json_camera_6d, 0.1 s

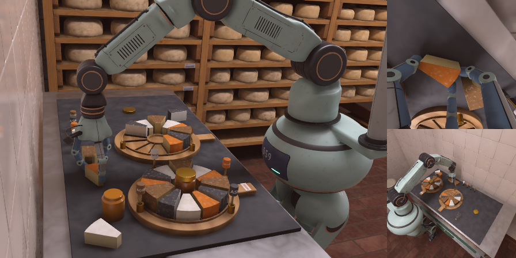R -270 101 1035, -8 92 39, -49 -38 78, 59, tips 0 -69 145, 18 12 147, -18 12 147. Base. Camera 1359, 8 -92 -39
{"arm": {"position": [-0.270, 0.101, 1.035], "rotation": [-0.868, 0.133, -0.478, -0.490, -0.379, 0.785], "gripper": 0.059, "thumb": [0.000, -0.069, 0.145], "index": [0.018, 0.012, 0.147], "middle": [-0.018, 0.012, 0.147]}, "base": [0.000, 0.000, 0.000]}

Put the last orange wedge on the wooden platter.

{"arm": {"position": [-0.270, 0.101, 1.035], "rotation": [-0.868, 0.133, -0.478, -0.490, -0.379, 0.785], "gripper": 0.044, "thumb": [0.000, -0.062, 0.148], "index": [0.016, 0.006, 0.144], "middle": [-0.017, 0.006, 0.146]}, "base": [0.000, 0.000, 0.000]}
